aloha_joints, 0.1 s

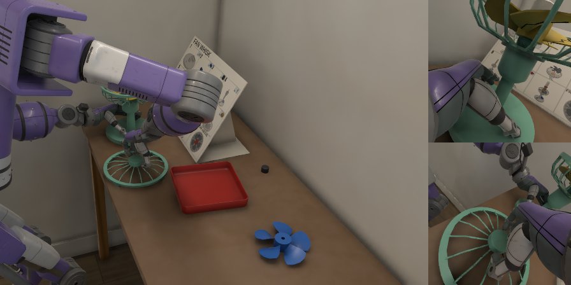R joints 95 54 -119 112 83 -21 -35, 339 -115 29, 0 0 -100, 8 100 0, 34, tips 16 13 109, 15 81 110, 6 44 72, -10 40 65. L joints 7 2 -10 99 37 -10 22, 462 51 39, 51 -71 -49, -85 -48 -20, 96, tips 21 11 123, 21 -106 124, 4 -106 125, -12 -107 122. Torso joints 452. Base. Camera -382 -994 822, 66 53 -53, 66 -75 7
[0.121, 0.032, -0.176, 1.719, 0.647, -0.168, 0.388, 1.00, 0.021, 0.011, 0.123, 0.021, -0.106, 0.124, 0.004, -0.106, 0.125, -0.012, -0.107, 0.122, 1.658, 0.937, -2.076, 1.950, 1.456, -0.371, -0.604, 0.36, 0.016, 0.013, 0.109, 0.015, 0.081, 0.110, 0.006, 0.044, 0.072, -0.010, 0.040, 0.065, 0.452, 0.000, 0.000, 0.000]

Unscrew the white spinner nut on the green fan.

[0.126, 0.032, -0.179, 1.696, 0.649, -0.168, 0.388, 1.00, 0.014, 0.007, 0.123, 0.021, -0.106, 0.124, 0.004, -0.106, 0.125, -0.017, -0.098, 0.124, 1.692, 0.962, -2.063, 1.995, 1.453, -0.408, -0.578, 0.36, 0.016, 0.013, 0.109, 0.016, 0.081, 0.110, 0.006, 0.043, 0.074, -0.010, 0.040, 0.065, 0.452, 0.000, 0.000, 0.000]
